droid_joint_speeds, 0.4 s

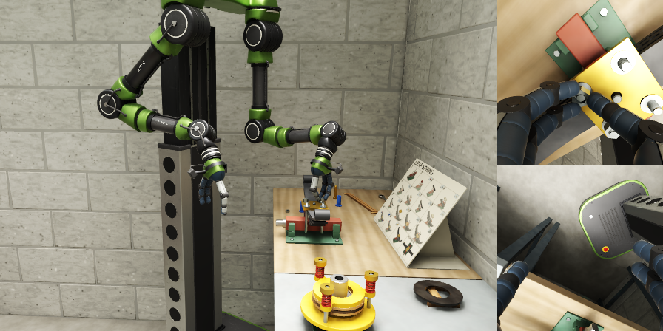R joints -12 -55 137 -26 -51 -136, 193 -234 1017, -1 1 -100, -94 35 1, 103, tips 0 -61 145, 12 59 147, -12 59 147. L joints -6 -7 107 36 -102 90, 401 134 988, 2 7 -100, -23 -97 -7, 6, tips 0 15 144, 12 -9 146, -12 -6 146. Torso joints 830. Base. Camera 976 -1181 1435, -55 80 -23, 82 57 1

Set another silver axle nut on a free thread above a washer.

[0.00, 0.00, 0.00, 0.00, 0.00, -0.01, 0.18, 0.000, 0.000, 0.000, 0.000, 0.000, 0.000, 0.000, 0.000, 0.000, 0.00, 0.00, 0.00, 0.00, 0.00, 0.00, 0.90, 0.000, 0.042, 0.013, 0.000, -0.038, 0.013, 0.000, -0.036, 0.013, 0.000, 0.000, 0.000, 0.000]
